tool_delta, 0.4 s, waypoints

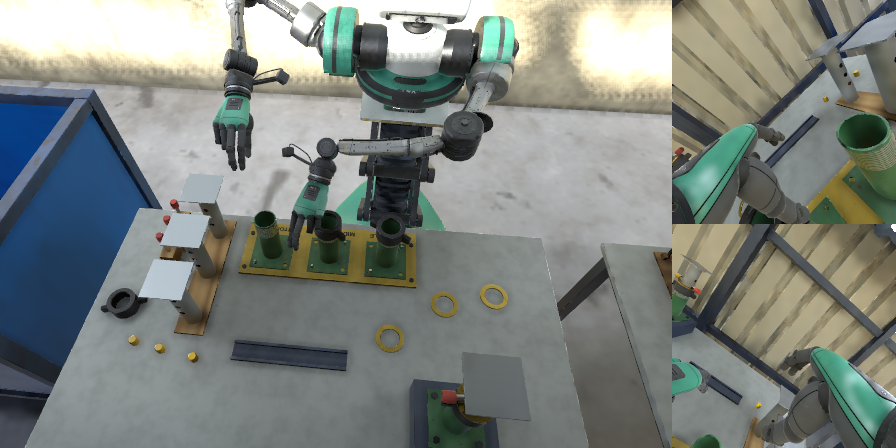R -222 684 682, -2 88 -48, -4 -48 -88, 79, tips 15 0 124, 24 93 125, 6 94 126, -10 40 66, -21 39 59. L -98 890 620, -10 97 -24, 34 26 90, 96, tips 16 7 124, 24 -105 124, 7 -107 126, -10 -41 66, -21 -39 59. Base. Camera 1074, -1 81 58, 100 1 0

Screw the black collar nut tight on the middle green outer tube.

R501500500500500500499t500500500i499499500m500500500r500500500l500500499 L452542491499496486500t502502500i500500500m500500500r500500500l500500500 B500500500
